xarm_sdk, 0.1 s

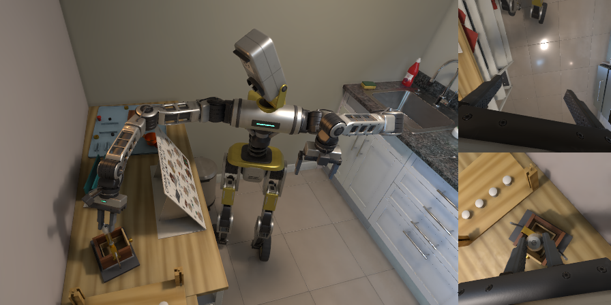R 585 -512 176, 43 -5 -90, -11 -99 0, 28. L 364 174 344, 0 0 -100, 0 100 0, 110. Base. Camera 1122 -109 1047, -75 -2 -66, -10 99 8
right.set_servo_cartesian([584.6, -511.7, 176.4, -179.9, -25.8, -6.2])
right.set_gripper_position(219)
left.set_servo_cartesian([363.8, 174.1, 344.2, -180.0, 0.1, -180.0])
left.set_gripper_position(850)
base.move(0.0, 0.0, 0.0)

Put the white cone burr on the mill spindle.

right.set_servo_cartesian([583.7, -512.3, 156.4, -179.9, -25.8, -6.2])
right.set_gripper_position(1)
left.set_servo_cartesian([363.8, 174.0, 344.2, -180.0, 0.1, -180.0])
